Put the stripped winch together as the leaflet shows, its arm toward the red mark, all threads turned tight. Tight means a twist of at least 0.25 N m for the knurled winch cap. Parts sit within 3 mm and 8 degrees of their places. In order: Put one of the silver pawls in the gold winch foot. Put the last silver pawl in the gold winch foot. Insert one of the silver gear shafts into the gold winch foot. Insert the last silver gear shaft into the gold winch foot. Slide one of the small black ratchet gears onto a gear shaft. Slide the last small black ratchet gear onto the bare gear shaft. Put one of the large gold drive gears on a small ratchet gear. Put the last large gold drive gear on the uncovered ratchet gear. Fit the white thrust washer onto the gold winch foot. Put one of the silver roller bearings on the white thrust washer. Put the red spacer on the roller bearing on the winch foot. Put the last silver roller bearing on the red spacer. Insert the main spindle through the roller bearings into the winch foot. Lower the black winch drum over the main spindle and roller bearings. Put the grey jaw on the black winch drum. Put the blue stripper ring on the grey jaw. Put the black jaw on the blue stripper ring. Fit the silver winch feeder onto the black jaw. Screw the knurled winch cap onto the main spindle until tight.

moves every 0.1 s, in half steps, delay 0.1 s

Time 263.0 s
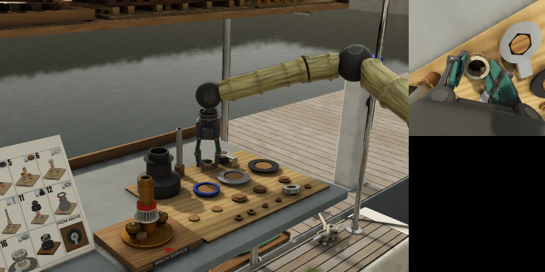C520 R508663630500600500600500492048e625577632

R501496498
R501486498e503502502
R500472493e504496500
R495458476500496500500
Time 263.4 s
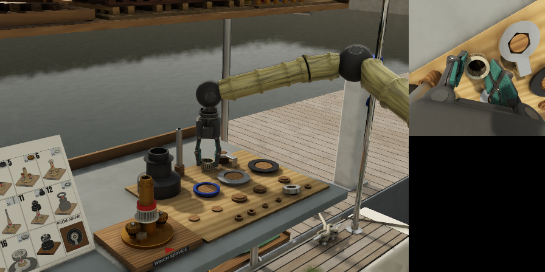C520 R508662630500600500600500492048e625578632

R489448452500490500500
R483446421500486500500
R479446397500482500500e475470476
R477446389501478498500e470470471
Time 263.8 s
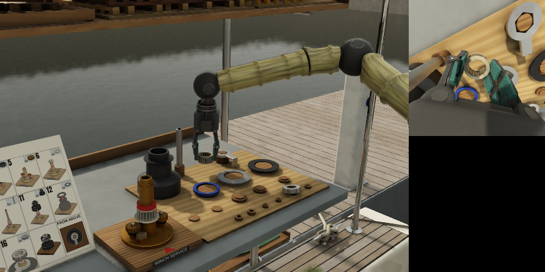C520 R505651617500600500600500500048e624572629

R477444385500478500500e466466467
R476444382500478500500e464466463
R476442382500478500500e460468461
R476444382500478500500e458468457
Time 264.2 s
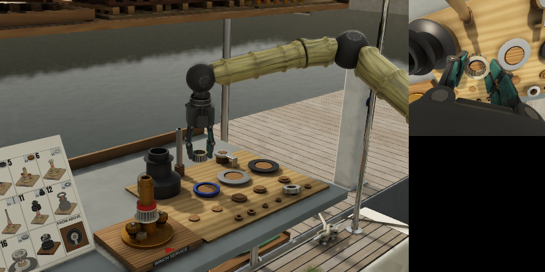C520 R500639592500600500599500517048e617565622

R475446384498478499500e457470454
R473444383498478499500e455472451
R473442383500478500500e454472448
R476444382500478500500e456472444
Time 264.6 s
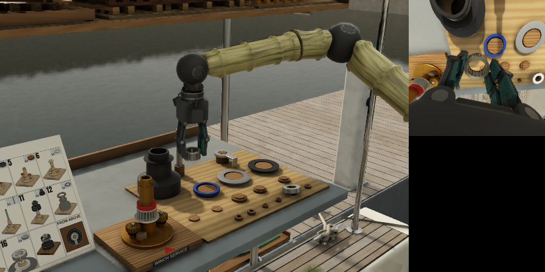C520 R494627567500600500594500533048e607558612

R476446382499478502500e455474442
R471448383499478502500e451478437
R462452386500478500500e444482428
R447466393500478500500e433492420
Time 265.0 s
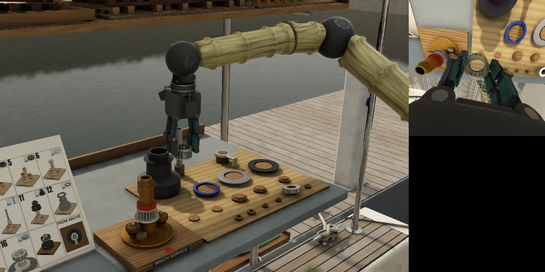C520 R488616542500600500587500548048e597553599

R432478398500478500500e426506416
R427492414498482499500e428516417
R434500431499484502500e438520427
R449506452499488502500
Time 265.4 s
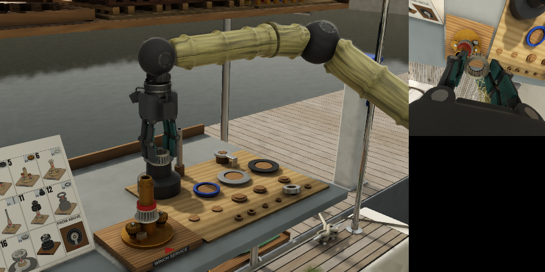C520 R474612521501600500579499561048e581553580

R467512469499492502500
R483516485
R494516494
R500510500
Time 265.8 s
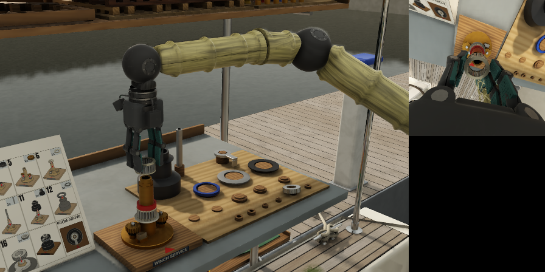C520 R468614515500600500576500565048e574557572

hold
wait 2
R501498503
hold
R502498504
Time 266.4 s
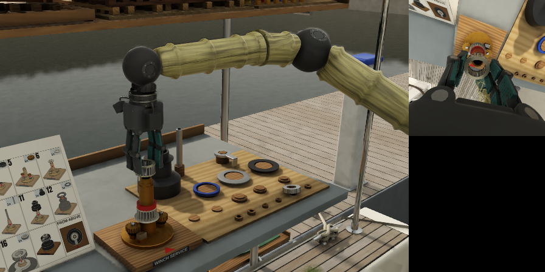C520 R468615515500600500576500565048e574557572

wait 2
R500500500
hold
R500500500
R499510497
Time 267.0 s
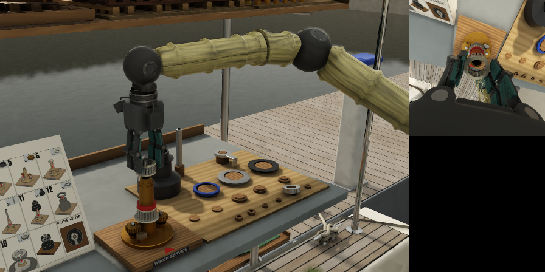C520 R468615516500600500576500565048e574557572

R499520497
R499530497
R500532500e496518511
R500526500
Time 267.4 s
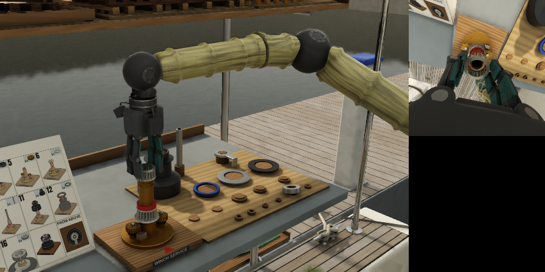C520 R468620516500600500576500565048e574558573

R500520500
R501528498
R500540500
R500546500
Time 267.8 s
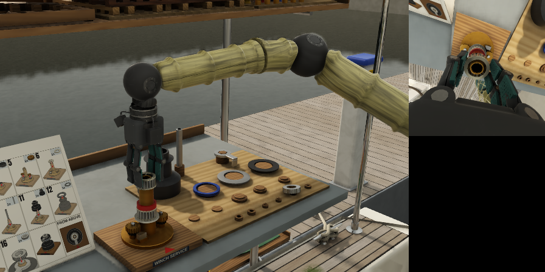C520 R468625516500600500576500565048e573561574

R500542500
R500532500
R500518500
R500506500
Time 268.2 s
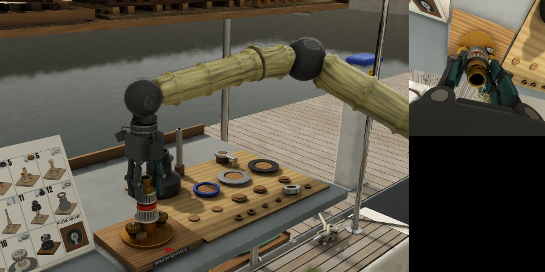C520 R468635516500600500576500565048e572564575

hold
hold
hold
R498500499500500500510
R498500499500500500508
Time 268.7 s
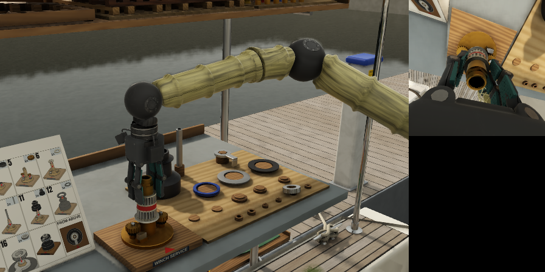C520 R468636516500600500576500565048e572564575

hold
hold
hold
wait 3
R502500497e500508504
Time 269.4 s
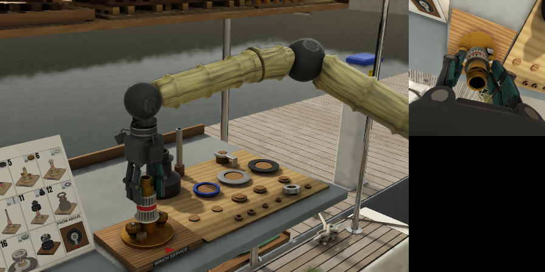C520 R468636516500600500576500565056e572565575

Re498508503
hold
hold
hold
R500486500
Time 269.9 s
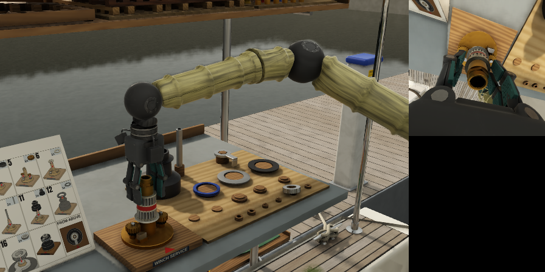C520 R468636515500600500576500565056e571566575

R500468500
R500440500
R501420505
R503414523e520470502
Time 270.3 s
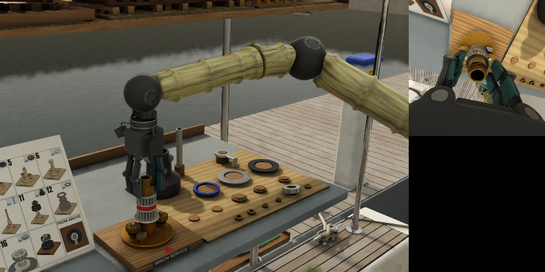C520 R468629515500600500576500565056e572562574

R507422543500500500482e524478519
R512446574e532484537
R515472597e537492552
R519496615500502500500e539504564
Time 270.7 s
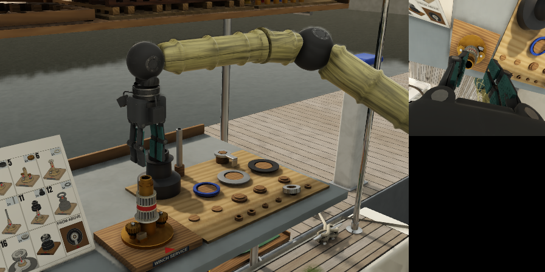C520 R469613525500600500576501565038e578557578

R520508625e543510569
R521512628e543514569
R522512626e542514564
R522512626e542516559
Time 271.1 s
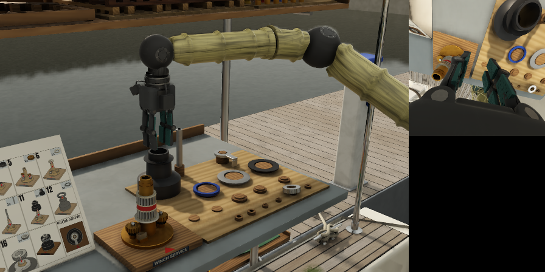C520 R474614551499600499576501564038e587559592

R522514629501502498500e540520555
R521512628e540518551
R522512626e537518547
R520512625e536518542
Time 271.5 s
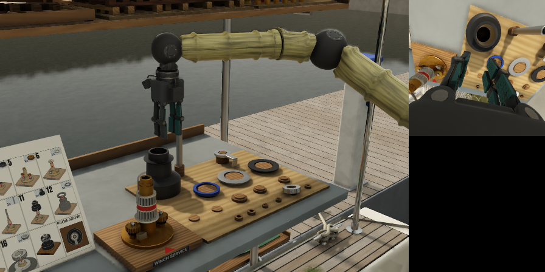C520 R478616579500600499577501564038e596562605

R519512622502502501500e532518537
R517510607e526518531
R514508587e519516523
R512506563e512510516
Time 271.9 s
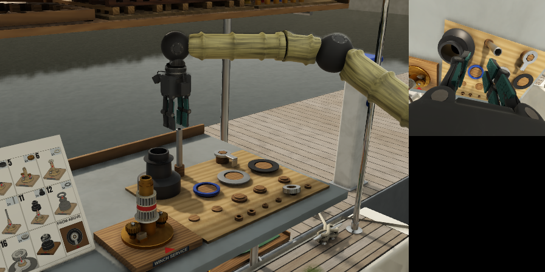C520 R483619605500600499577501563038e603567613

R508506542
R504508521
R500510507
R500506500
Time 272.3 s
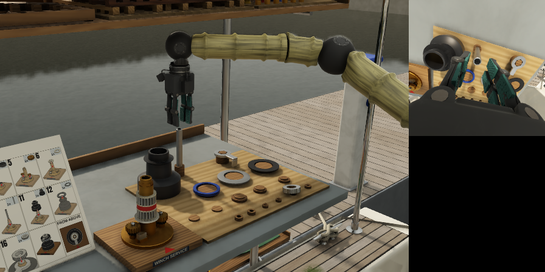C520 R484621615500600500577501563038e605569616

hold
hold
hold
R498500496
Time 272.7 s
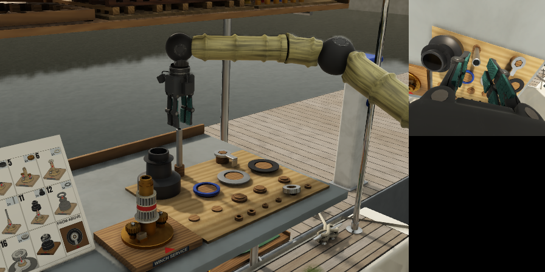C520 R485622615500600500578500563038e605569616

hold
R499504497
R498512499
R497520501500498500500
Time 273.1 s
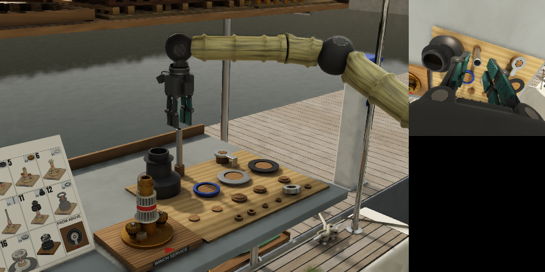C520 R484622615500600500578500563038e605569616

R497524501
R498522499
R503516499
R503510499
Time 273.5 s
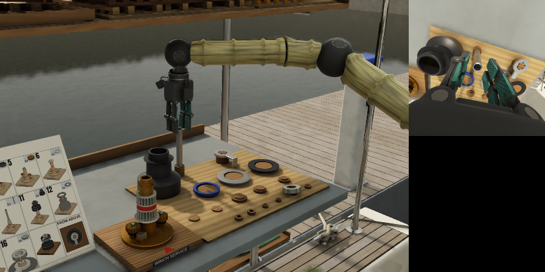C520 R484627615500600500577500564038e604571616

hold
hold
R498500499500500500473
hold
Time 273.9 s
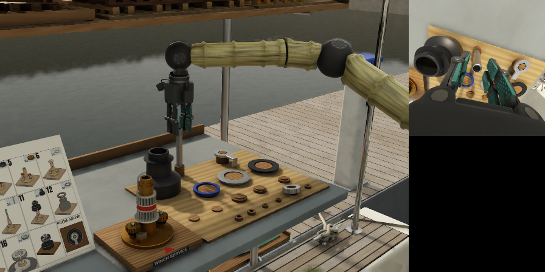C520 R484628615500600500577500564038e604571617

hold
hold
hold
hold
R501486498500500500494
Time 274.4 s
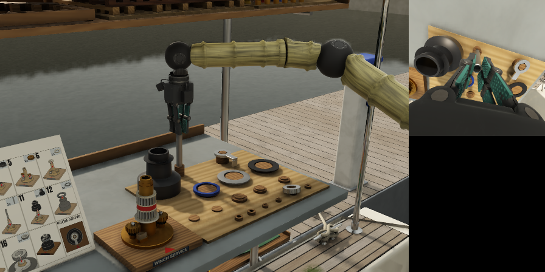C520 R484628615500600500577500564016e604571617

R501472498e499494497
R501456498e499490495
R501450498
R499458497
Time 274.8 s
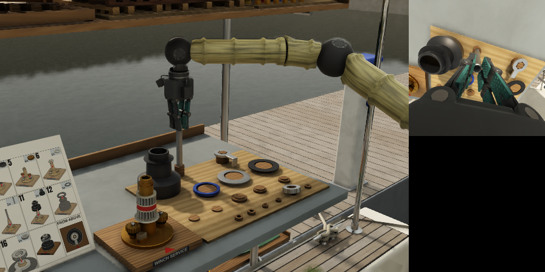C520 R484624616500600500577500564016e604570616

R501470498
R506480494
R511484485
R526490464
